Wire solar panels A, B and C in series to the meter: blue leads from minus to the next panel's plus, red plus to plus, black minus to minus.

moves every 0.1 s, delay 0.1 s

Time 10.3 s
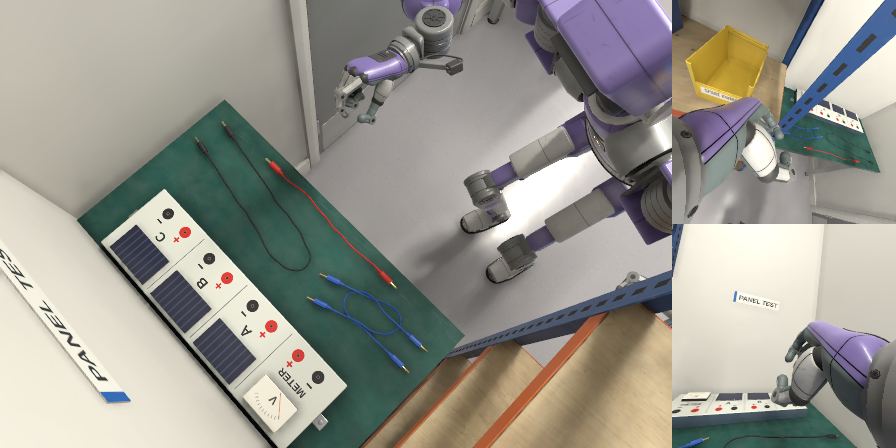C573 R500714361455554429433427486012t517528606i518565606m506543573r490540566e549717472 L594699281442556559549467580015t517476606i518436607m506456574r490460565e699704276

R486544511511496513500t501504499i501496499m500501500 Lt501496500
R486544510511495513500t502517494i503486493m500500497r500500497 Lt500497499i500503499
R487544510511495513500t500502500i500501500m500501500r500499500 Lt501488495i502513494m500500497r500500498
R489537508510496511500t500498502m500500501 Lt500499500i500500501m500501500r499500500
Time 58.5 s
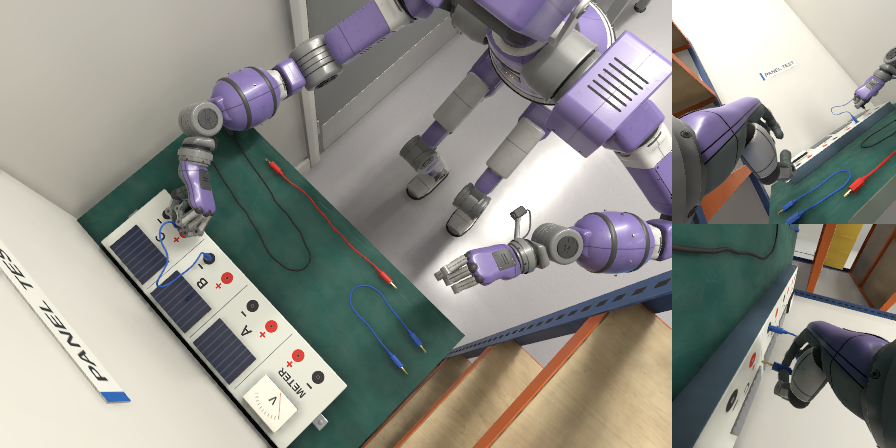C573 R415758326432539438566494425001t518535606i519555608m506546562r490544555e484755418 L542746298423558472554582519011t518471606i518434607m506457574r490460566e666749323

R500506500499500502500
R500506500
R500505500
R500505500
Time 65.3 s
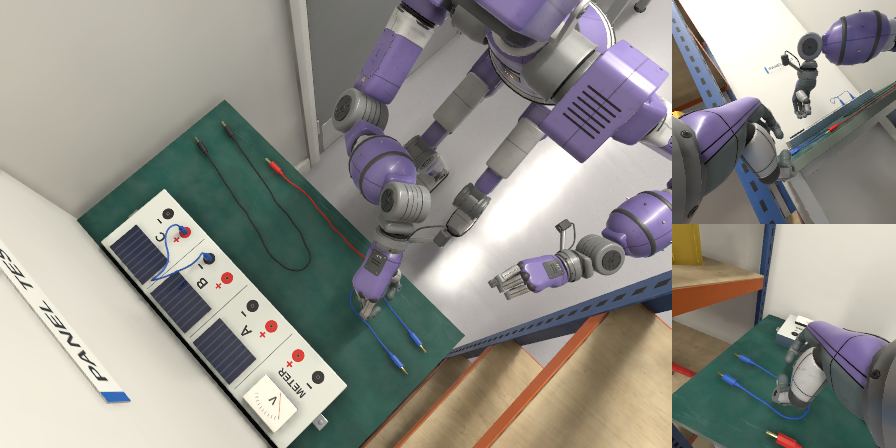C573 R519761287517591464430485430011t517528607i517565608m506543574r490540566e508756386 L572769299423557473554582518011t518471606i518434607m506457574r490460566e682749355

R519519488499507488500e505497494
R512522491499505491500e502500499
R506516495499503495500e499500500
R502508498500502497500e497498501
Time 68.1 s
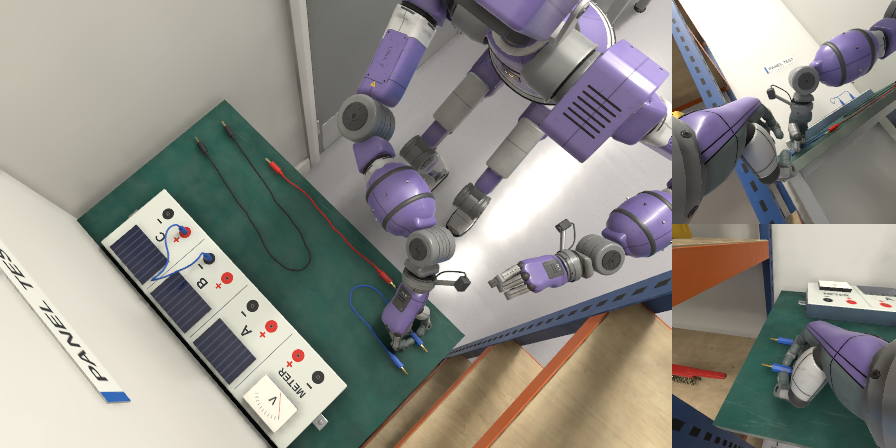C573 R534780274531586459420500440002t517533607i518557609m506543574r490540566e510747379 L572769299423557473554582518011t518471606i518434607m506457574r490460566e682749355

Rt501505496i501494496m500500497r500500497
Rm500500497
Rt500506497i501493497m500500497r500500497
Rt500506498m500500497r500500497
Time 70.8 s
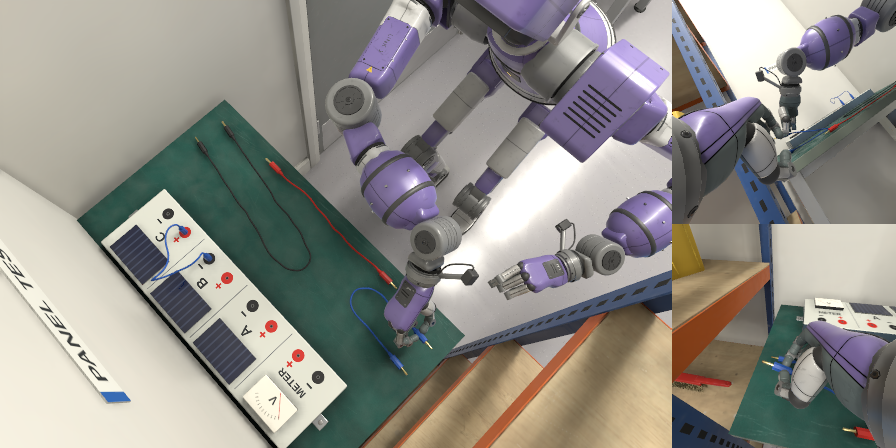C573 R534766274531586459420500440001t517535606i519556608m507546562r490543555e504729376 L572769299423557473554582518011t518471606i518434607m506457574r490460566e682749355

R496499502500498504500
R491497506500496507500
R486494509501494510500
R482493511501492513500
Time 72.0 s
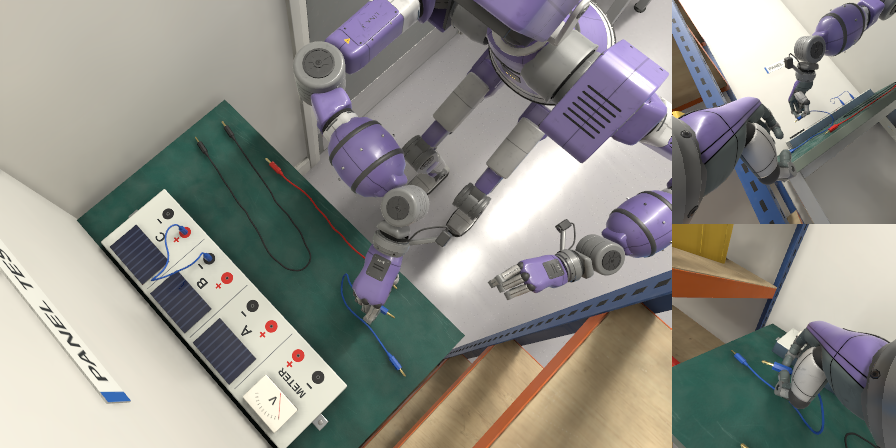C573 R513759287496594466451469419001t517535606i519556608m507546562r490543555e487718389 L572769299423557473554582518011t518471606i518434607m506457574r490460566e682749355

R479492514501491516500
R478493515501491516500e486486520
R478493514501490515500e487486520
R477493514501490515500e488487521
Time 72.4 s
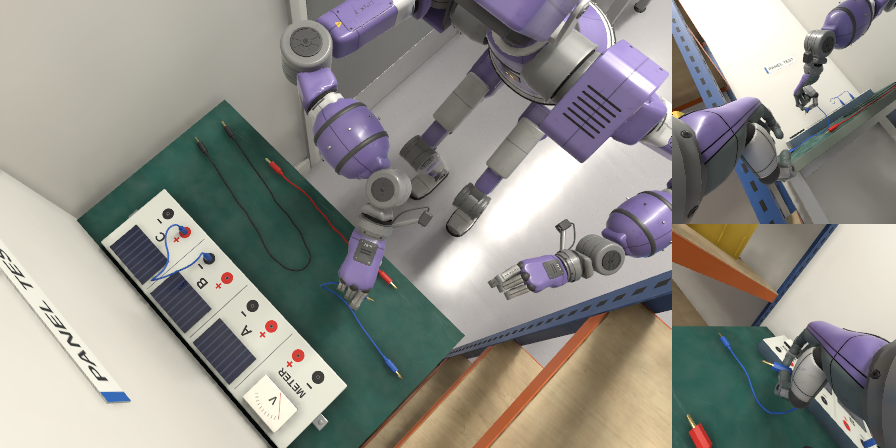C573 R502755293478591466472461412001t517535606i519556608m507546562r490543555e481713397 L572769299423557473554582518011t518471606i518434607m506457574r490460566e682749355

R477493515501490516500
R477493515501490516500
R478495512501491515500
R477494509501491516500
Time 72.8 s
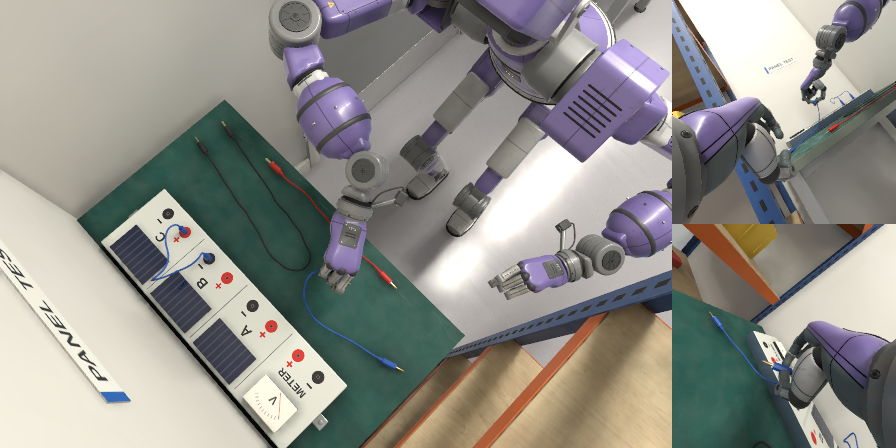C573 R492752300462585463496458409001t517535606i519556608m507546562r490543555e476708406 L572769299423557473554582518011t518471606i518434607m506457574r490460566e682749355

R475496502502490516500
R474497495501490516500e498492507
R474498491501490516500t503513494i503487492m500499501r500500501e500493502
R474497490501490516500t503515492i503485490e500494502
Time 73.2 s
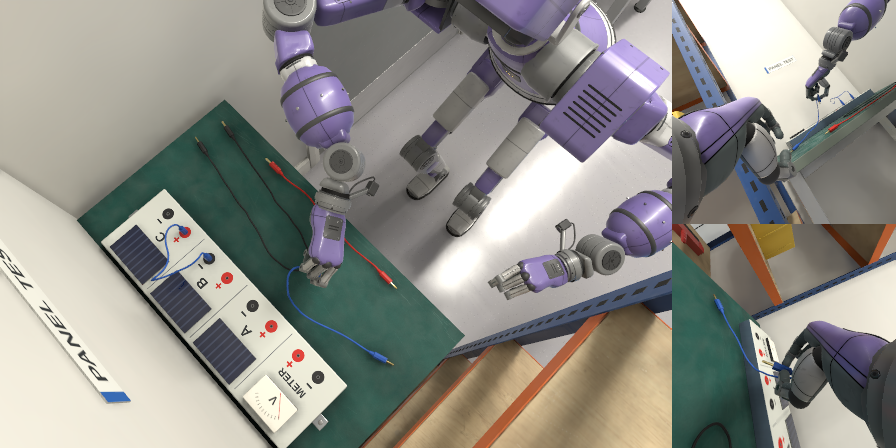C573 R481750301449575458519462409001t517535606i519556608m507546562r490543555e474705412 L572769299423557473554582518011t518471606i518434607m506457574r490460566e682749355

R474497491501491516500t503518490i504483488e500497501
R474498492501491515500t503520488i505481486e500499501
R474498491501490516500t503522486i505479484e501498499
R474498491501490516500t504524484i506477482e501500498
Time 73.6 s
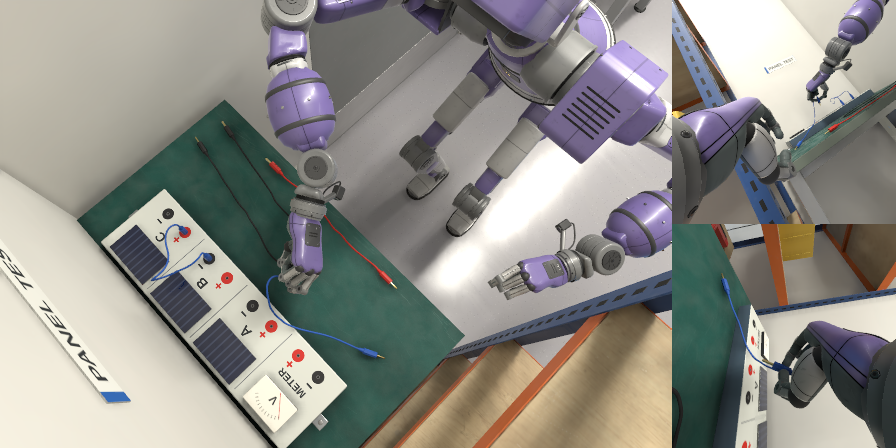C573 R469748297439562451540471413000t518535606i519556608m507545563r490543555e474703412 L572769299423557473554582518011t518471606i518434607m506457574r490460566e682749355

R474500491501490516500t503524484e501504495
R475501490500491515500
R478505487500491515500i506477481
R481512486501491515500t502522486i505479483
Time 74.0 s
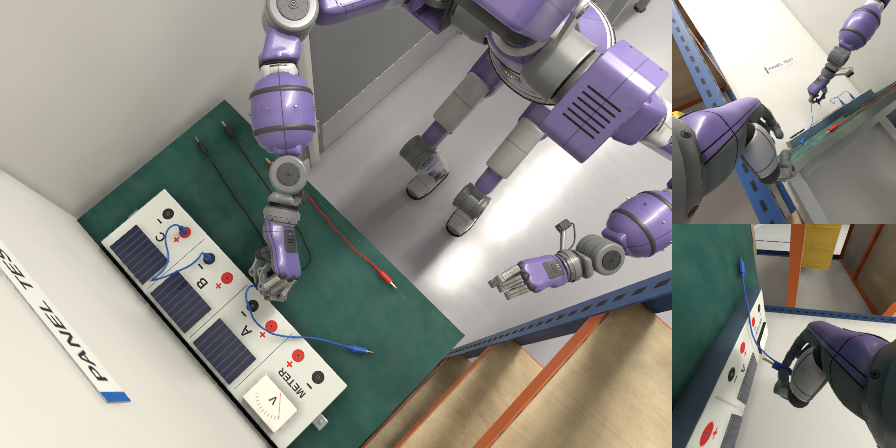C573 R457748292434547442558484420000t519536606i519555608m507545563r490543555e475705410 L572769299423557473554582518011t518471606i518434607m506457574r490460566e682749355

R488519489501493511500t503524484i506477481
R494522494500495507500
R498517498500498504500
R499510500500499502500t502520487i505480484
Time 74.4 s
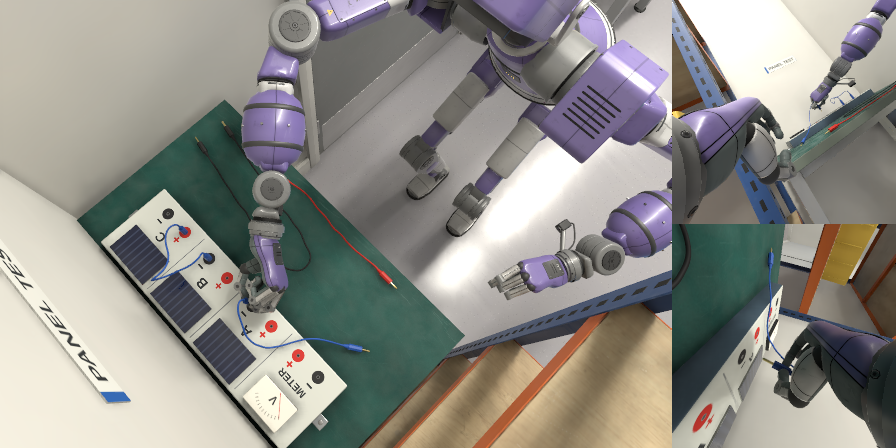C573 R451754287433537435568496427000t519536606i519556608m507545563r490543555e476715406 L572769299423557473554582518011t518471606i518434607m506457574r490460566e682749355

R500503500t502516491i504483488m500501498r500501499
Rt501512494i503487491
Rt501511494i503488492m500501499
Rm500500501
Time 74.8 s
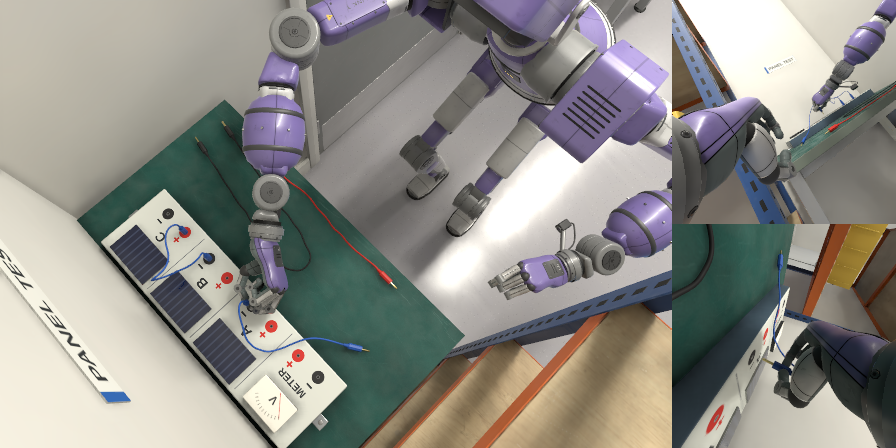C573 R451757287433535435569497428000t519535606i519556608m507546561r490544555e476718406 L572769299423557473554582518011t518471606i518434607m506457574r490460566e682749355

hold
Rr500499501
hold
R500501500
R500503500501500501500
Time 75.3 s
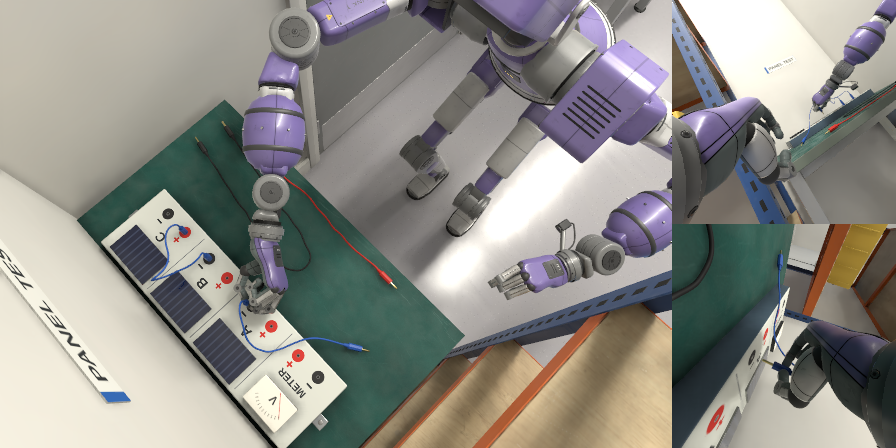C573 R451757287433535435569497428001t518535606i519555608m507546562r490543555e476718406 L572769299423557473554582518011t518471606i518434607m506457574r490460566e682749355

R500504500502500502500
R500504500503500502500
R500505500
R500505500501500501500
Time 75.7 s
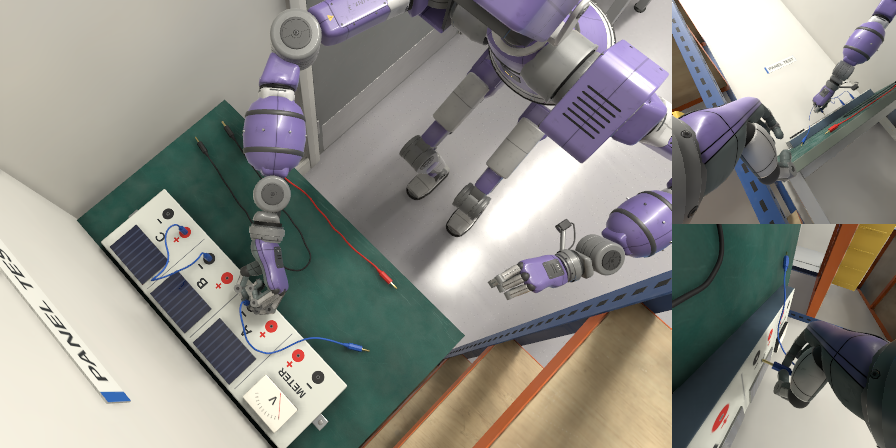C573 R451759288432536436569501428001t518535606i519555608m507546562r490543556e477716405 L572769299423557473554582518011t518471606i518434607m506457574r490460566e682749355

R500505500
R500504499
R500505500
R501505501
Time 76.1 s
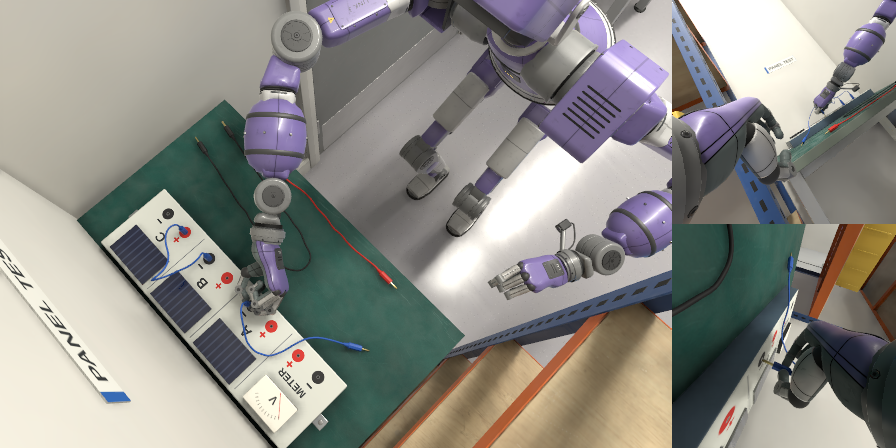C573 R451761287432536436569502428001t518535606i519555608m507546562r490543556e477718405 L572769299423557473554582518011t518471606i518434607m506457574r490460566e682749355

R501505502
R501505501
R501505501i503487491
R501506501t501514492i503485489
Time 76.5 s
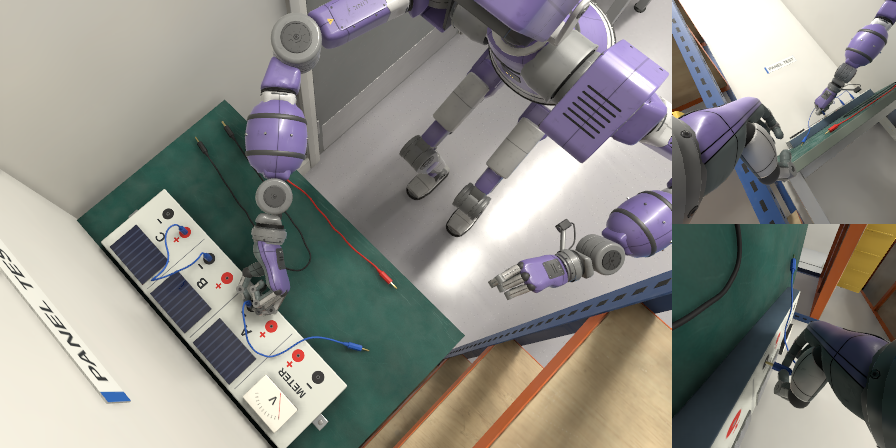C573 R451762288432536436569502428001t518535606i519556608m507546562r490543556e477719405 L572769299423557473554582518011t518471606i518434607m506457574r490460566e682749355

R500507501t502517491i504483487
Rt502519489i504481485
Rt503521487i505479483 L500500500
Rt503524484i505477480
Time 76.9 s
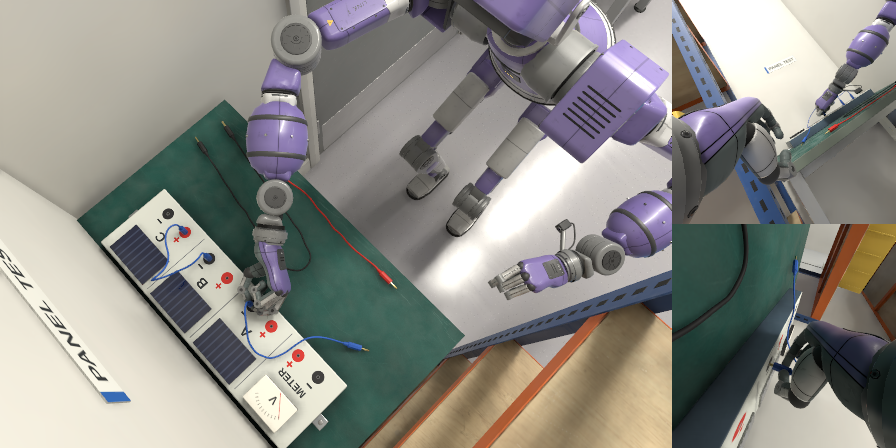C573 R452764288432536436569502428001t518535606i519556608m507546562r490543556e477721405 L572769299423557473554582518011t518471606i518434607m506457574r490460566e682749355

hold
Ri506477480
R500503500
R499506500
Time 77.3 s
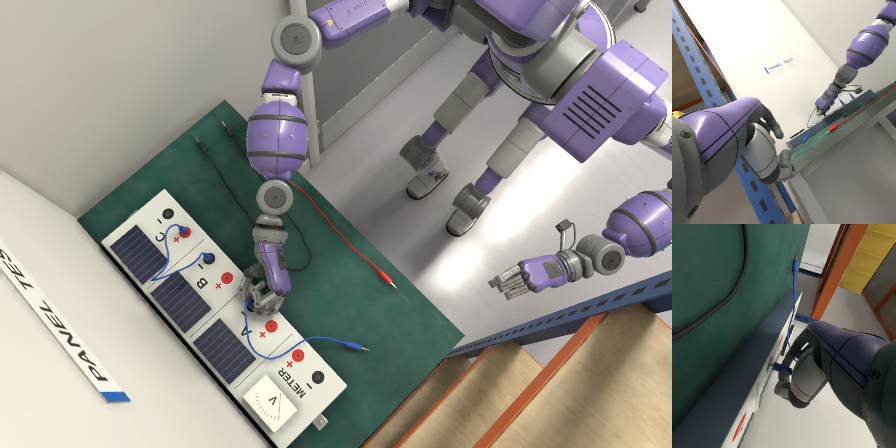C573 R452764288432536436569502428000t518535606i519556608m507546562r490543556e477721405 L572769299423557473554582518011t518471606i518434607m506457574r490460566e682749355

R499509501
R499511502
R499514502
R499516502
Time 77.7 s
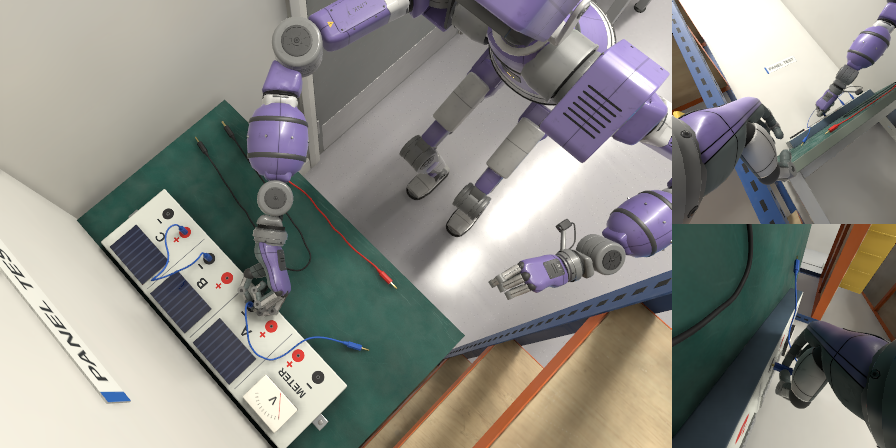C573 R451765288432535436569501428000t516536606i518556608m507546562r490543556e477722405 L572769299423557473554582518011t518471606i518434607m506457574r490460566e682749355

R499514502
Rt505523484i506477482
hold
hold
R499508502
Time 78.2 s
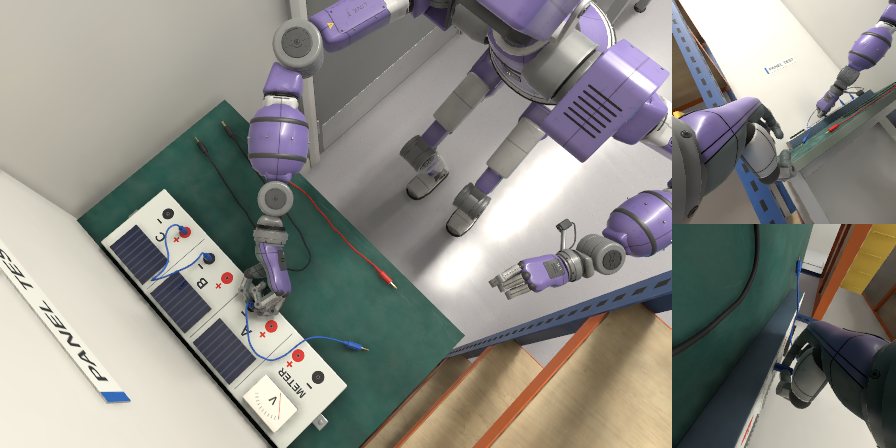C573 R451766288432535436569501428000t516536606i518556609m507546562r490543556e477724405 L572769299423557473554582518011t518471606i518434607m506457574r490460566e682749355

R499504501
R499501500
R500498500
hold
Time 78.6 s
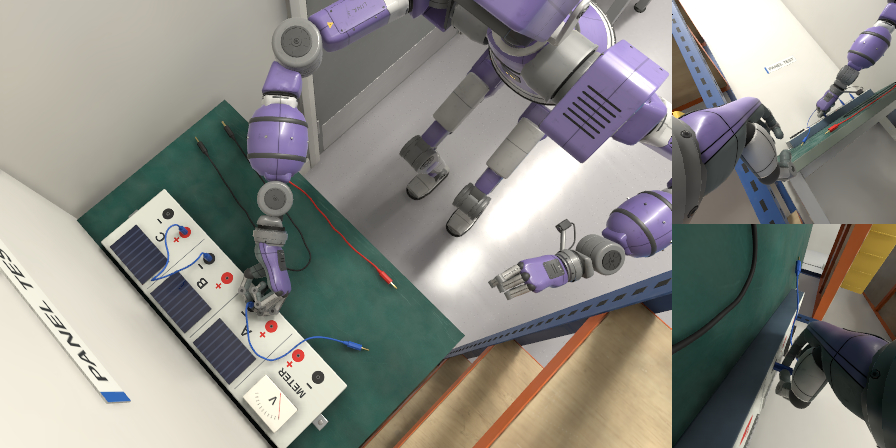C573 R451766288432536436569502428000t517536606i518556609m507546562r490543556e477723405 L572769299423557473554582518011t518471606i518434607m506457574r490460566e682749355

hold
hold
R500498500
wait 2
Rt501513493i503487492
Rt499500500i500499500
Rt500499500i500501500
Rt500498500i500502500
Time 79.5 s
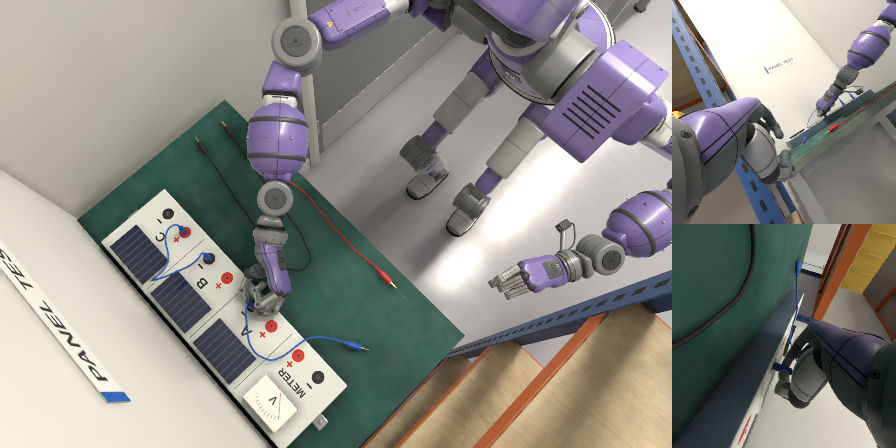C573 R452765288432536436569502428001t518535606i518556609m507546562r490543556e477722405 L572769299423557473554582518011t518471606i518434607m506457574r490460566e682749355

R499499500t500498499i500502499
Rt500497500i500502500
Rt499495500i499506499m500499504r500498504
Rt500498500i499506499m500499506r500499505
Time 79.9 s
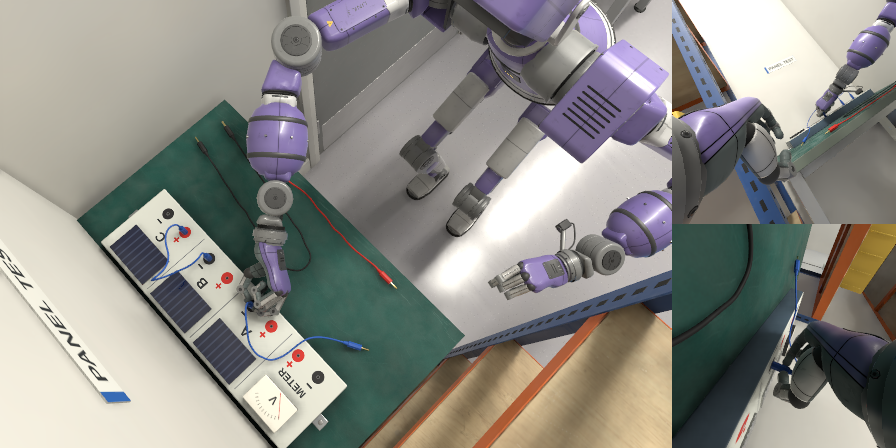C573 R451765288432536436569502428005t518532606i518559609m507546562r490543556e477722405 L572769299423557473554582518011t518471606i518434607m506457574r490460566e682749355

Rt500501500i500503499r500499505
Rt500502500m500500506r500499506
R503498503t500499500i500502500m500500506r500499505
R509495508m500499505r500499504
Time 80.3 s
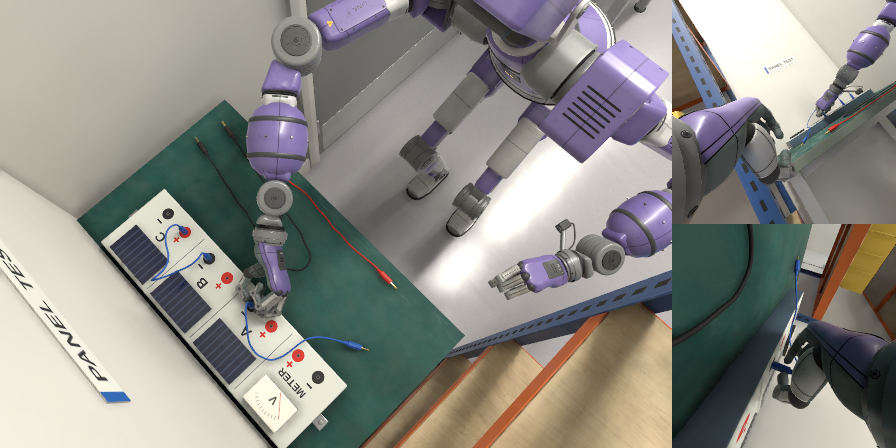C573 R451765288432536436569502428008t518531606i518563608m507544568r490541562e477722405 L572769299423557473554582518011t518471606i518434607m506457574r490460566e682749355

R514490514t500498500m500499503
R519484519
R523478522m500500501r500500501
R525477524
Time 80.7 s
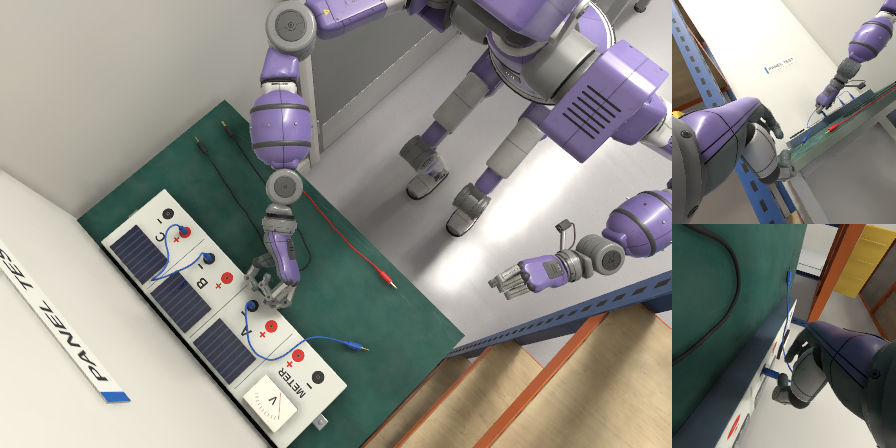C573 R457760293432536436569502428010t518529606i518566608m507543574r490540565e474716411 L572769299423557473554582518011t518471606i518434607m506457574r490460566e682749355

R523480523e495474519
R519488518
R513493513i500499500
R507496507
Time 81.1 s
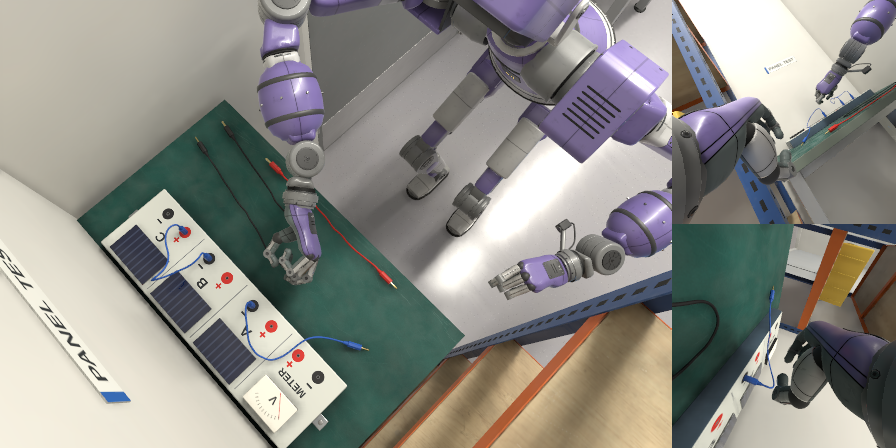C573 R468752303432536436569502428010t518529606i518566608m507544574r490540566e472706419 L572769299423557473554582518011t518471606i518434607m506457574r490460566e682749355

R503499503
R501500501
hold
hold
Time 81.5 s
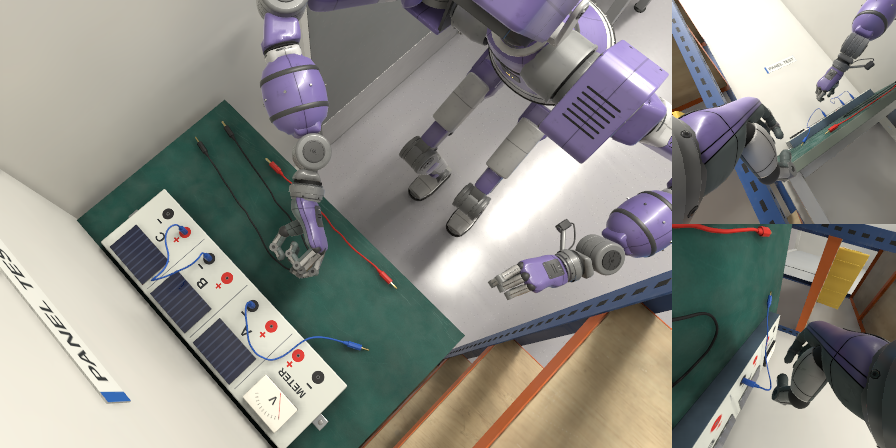C573 R470751305432536436569502428010t518529606i518565608m507544574r490540566e471705421 L572769299423557473554582518011t518471606i518434607m506457574r490460566e682749355

B500502500
B501509499
B501517498
B501522497
B501522497
